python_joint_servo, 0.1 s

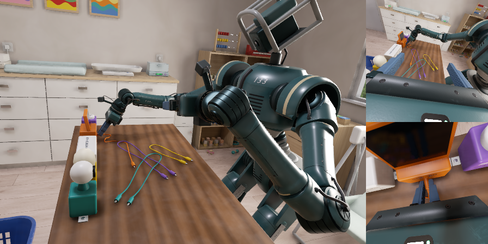R joints 43 42 -33 78 -136 69 17, 628 -367 39, 54 0 -84, -1 -100 0, 11. L joints 39 45 -9 110 -59 81 -41, 413 156 315, 2 -96 -27, -100 -1 -1, 110. Torso joints 355. Base. Camera 641 737 476, -34 -89 -32, -94 32 9
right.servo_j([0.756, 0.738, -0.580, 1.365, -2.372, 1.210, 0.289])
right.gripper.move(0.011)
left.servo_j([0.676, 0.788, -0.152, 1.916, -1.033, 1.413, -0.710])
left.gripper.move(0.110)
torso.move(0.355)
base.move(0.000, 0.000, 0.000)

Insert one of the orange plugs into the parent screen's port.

right.servo_j([0.755, 0.742, -0.579, 1.369, -2.364, 1.211, 0.280])
right.gripper.move(0.026)
